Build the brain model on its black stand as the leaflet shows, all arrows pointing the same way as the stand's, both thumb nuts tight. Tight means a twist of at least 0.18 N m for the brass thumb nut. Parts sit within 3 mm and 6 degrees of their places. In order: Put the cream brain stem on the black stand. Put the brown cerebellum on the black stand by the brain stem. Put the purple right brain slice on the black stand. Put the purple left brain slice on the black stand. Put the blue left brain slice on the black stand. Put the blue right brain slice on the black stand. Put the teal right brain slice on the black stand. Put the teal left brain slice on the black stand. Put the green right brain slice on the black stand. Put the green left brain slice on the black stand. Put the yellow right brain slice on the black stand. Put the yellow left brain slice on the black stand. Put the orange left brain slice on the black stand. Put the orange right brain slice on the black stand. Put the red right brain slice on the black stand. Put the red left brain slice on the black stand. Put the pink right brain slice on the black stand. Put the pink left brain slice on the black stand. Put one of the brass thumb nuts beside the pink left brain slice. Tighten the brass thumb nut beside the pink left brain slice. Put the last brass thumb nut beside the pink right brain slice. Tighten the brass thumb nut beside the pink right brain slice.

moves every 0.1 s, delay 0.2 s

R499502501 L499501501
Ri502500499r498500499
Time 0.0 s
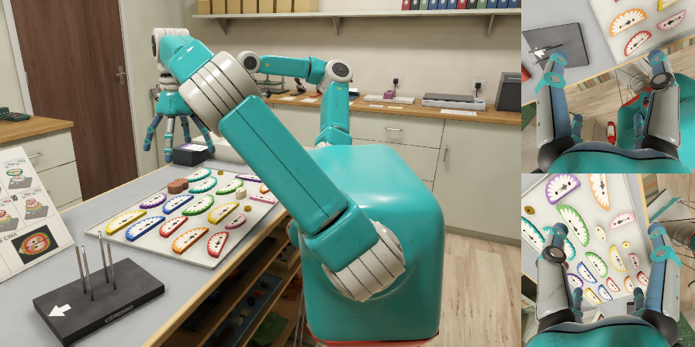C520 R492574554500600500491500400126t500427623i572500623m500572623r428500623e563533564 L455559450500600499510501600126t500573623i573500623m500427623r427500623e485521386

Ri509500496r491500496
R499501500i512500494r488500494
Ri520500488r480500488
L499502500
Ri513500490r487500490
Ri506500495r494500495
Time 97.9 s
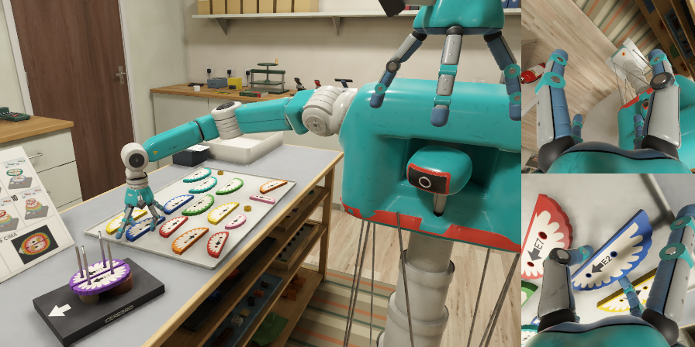C520 R414634498500600499409500541053t500465623i596500609m500532623r404500609e477560523 L551519356500600500411500545126t500573623i573500623m500427623r427500623e614496357

Rt500514495i499500501m500481493r501500501
Rt500527487i496500503m500464480r503500503
Rt500533482i494500505m500457471r506500505
R498502501t500531484i494500505m500459473r507500505
Ri495500504m500458473r506500504
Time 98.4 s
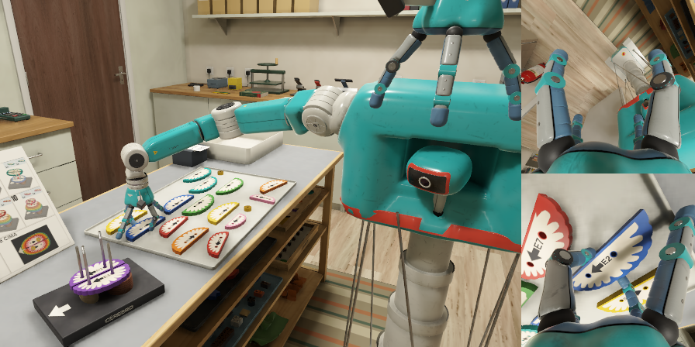C520 R414634498500600499409500541047t500469622i594500611m500529622r406500610e477560523 L551519357500600500411500545126t500573623i573500623m500427623r427500623e614496357

Ri495500504r505500504
Ri494500504r506500504
hold
R498500501t500532483m500456470
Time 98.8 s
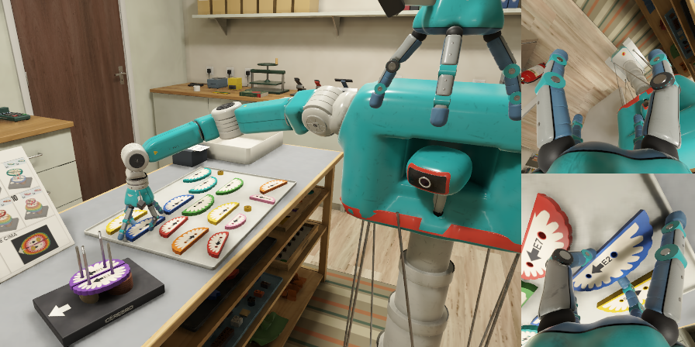C520 R414634498500600500409500541046t500470622i588500615m500529622r412500615e477560523 L551519356500600500411500545126t500573623i573500623m500427623r427500623e614496357

R498490501t500533481i497500502m500455467r504500502
R498478498500502500500i496500502r504500502
R500466488500509500500r504500502
R502460478500518500500r504500502
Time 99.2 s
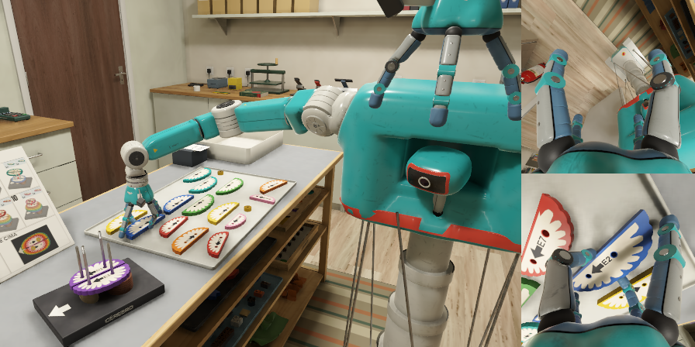C520 R414631498500600500409500542046t500470622i584500618m500529622r418500619e478559524 L550519357500600500411500545126t500573623i573500623m500427623r427500623e614496357

R503463470500528500500i497500501r504500502e496478499
R503471466500535500500i497500502e494484494
R503477466500539500500e494489492
R503480468499540500500i497500501r502500501e493488491
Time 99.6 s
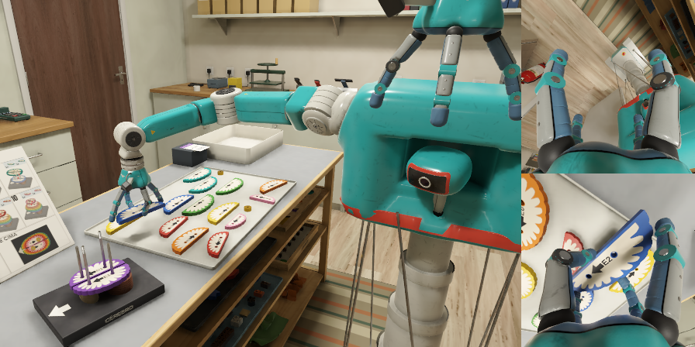C520 R416615488500600500427500568046t500470622i579500620m500529622r422500621e476550524 L551519356500600500411500545126t500573623i573500623m500427623r427500623e614496357

R503483470499540500500i499500500e493488489
R503485471499540500500
R502486471499540500500i498500501
R502487472499540500500
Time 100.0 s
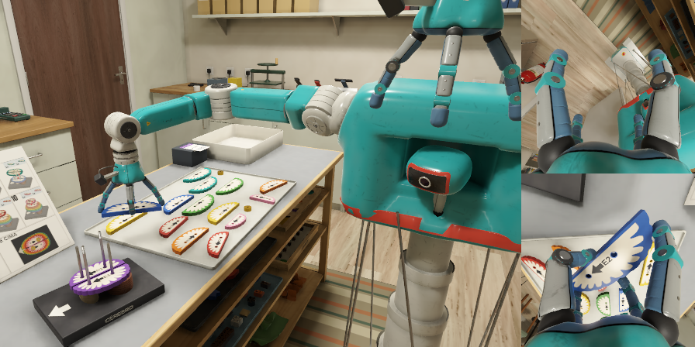C520 R417606474500600500477500597046t500470622i577500621m500529622r424500622e473545519 L551519356500600500411500545126t500573623i573500623m500427623r427500623e614496357

R502488472500539500500
R502490472500539500500
R502490472499540500500
R502491473499540500500e494491485
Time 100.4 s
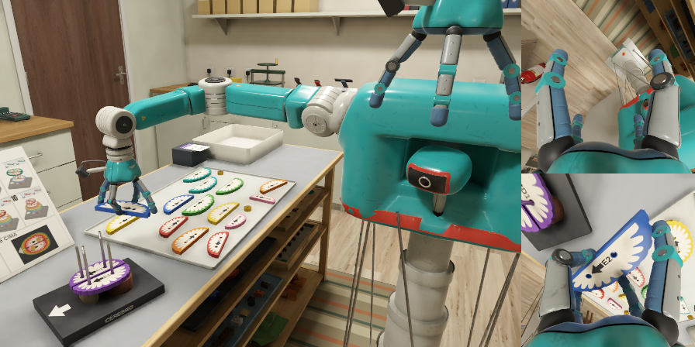C520 R418601462500600500535500594046t500470622i577500622m500529622r424500622e469541513 L551519357500600500411500545126t500573623i573500623m500427623r427500623e614496357

R503491472499540500500e494497485
R502492472500540501500e493501483
R502493471500540500500
R503494470499540500500
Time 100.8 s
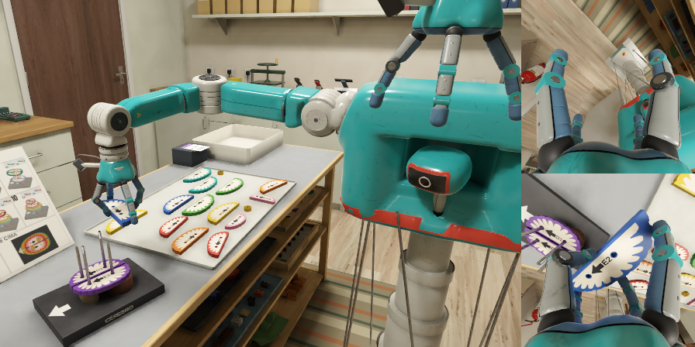C520 R420597449500600500582500558046t500470622i577500622m500529622r424500622e465538506 L551519356500600500411500545126t500573623i573500623m500427623r427500623e614496357

R504495470499540500500
R503495468500540500500
R503496465500540500500
R504497463500540500500
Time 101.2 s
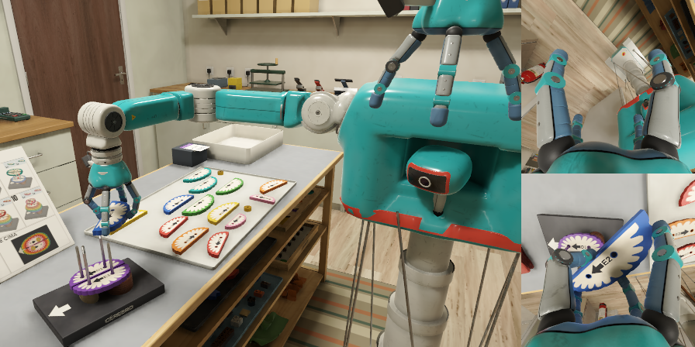C520 R421594435500600500600500502046t500470622i577500622m500529622r425500622e462543497 L551519357500600500411500545126t500573623i573500623m500427623r427500623e614496357

R505499462500537500500
R505499462499532500500
R504500469499524500500
R503500479500516500500
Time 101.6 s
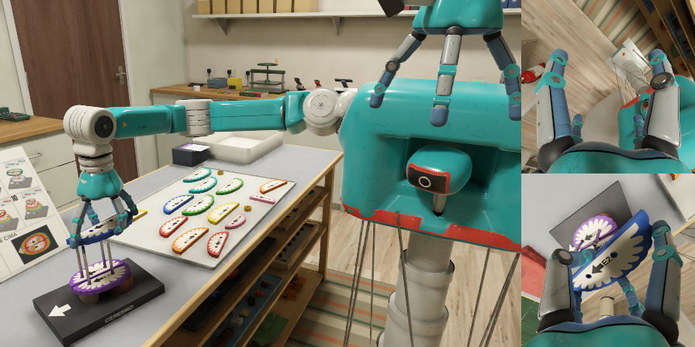C520 R423593418500600500586500448046t500470622i576500622m500529622r425500622e458549483 L551519356500600500411500545126t500573623i573500623m500427623r427500623e614496357

R501500490
R500500497500502500500
Rm500454466
hold
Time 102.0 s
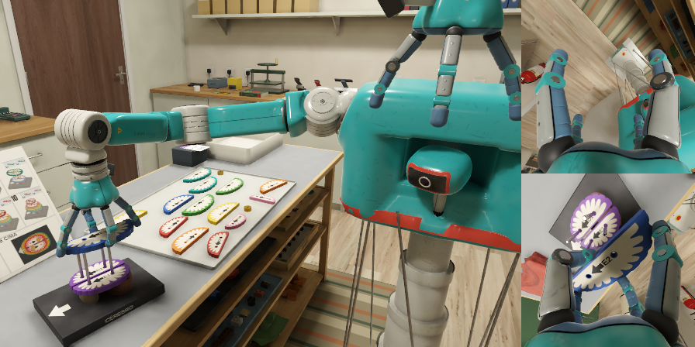C520 R424593410500600500574500432046t500470622i576500622m500529622r425500622e458552474 L551519356500600500411500545126t500573623i573500623m500427623r427500623e614496357

hold
hold
R499499502
hold
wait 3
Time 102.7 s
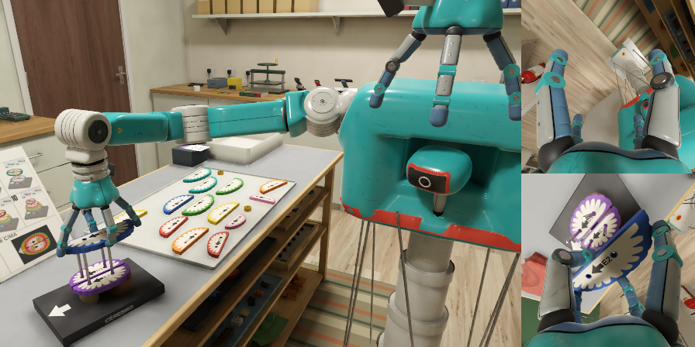C520 R424592410500600500574500432046t500470622i576500622m500529622r425500622e458552474 L550519356500600500411500545126t500573623i573500623m500427623r427500623e614496357

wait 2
R493501506
R488503511
R490505510
R495508505
R498509502
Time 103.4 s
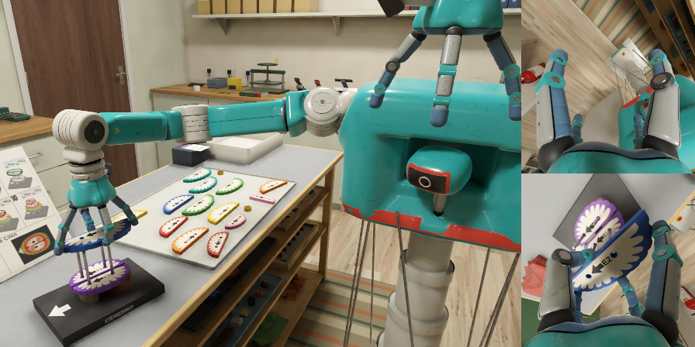C520 R421593413500600500574500432046t500470622i576500622m500529622r425500622e458552475 L550519356500600500411500545126t500573623i573500623m500427623r427500623e614496357

R499509501
R499509501
R499509501e501506500
R499508501
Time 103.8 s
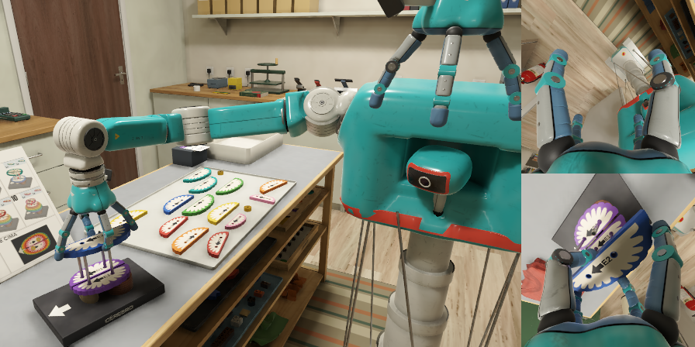C520 R420597414500600500574500432046t500470622i576500622m500529622r425500622e458553475 L550519356500600500411500545126t500573623i573500623m500427623r427500623e614496357

R499507501
R499504501
R499502501
hold
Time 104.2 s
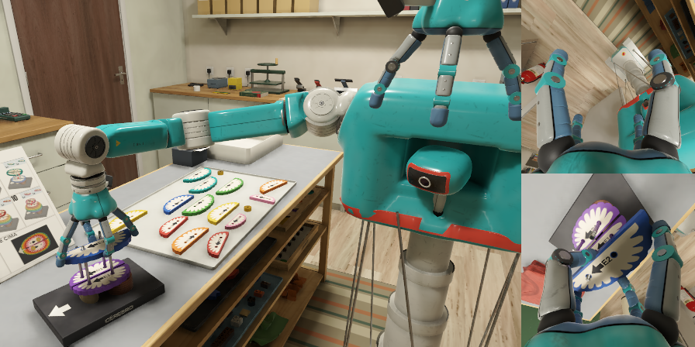C520 R420601414500600500574500432046t500470622i576500622m500529622r425500622e458555475 L551519356500600500411500545126t500573623i573500623m500427623r427500623e614496357

hold
R499509501
R499519501
R499526501
R498527501
